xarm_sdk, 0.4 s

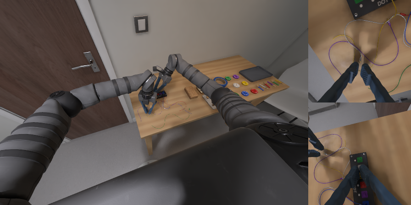R 573 -200 54, -8 55 -83, 100 0 -9, 1. L 443 -108 32, -9 5 -99, -54 -84 0, 6. Camera 89 -24 618, 56 -20 -80, -33 -94 0
right.set_servo_cartesian([572.9, -200.3, 53.5, -173.9, -32.9, 86.9])
right.set_gripper_position(9)
left.set_servo_cartesian([442.9, -107.6, 32.2, 179.8, 5.9, -32.9])
left.set_gripper_position(41)

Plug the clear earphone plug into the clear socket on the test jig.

right.set_servo_cartesian([573.0, -200.2, 45.7, -173.8, -32.9, 86.8])
right.set_gripper_position(0)
left.set_servo_cartesian([443.0, -107.7, 32.3, 179.8, 5.9, -32.9])
left.set_gripper_position(55)
